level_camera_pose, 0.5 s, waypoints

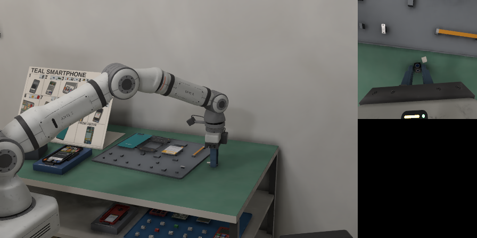R 119 726 1707, 0 100 0, 25 0 97, 22. Base. Camera 1539, 0 31 95, 100 1 0
R530681677500600500525500597022 B500500500

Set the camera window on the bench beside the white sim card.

R530676677501600500523499597022
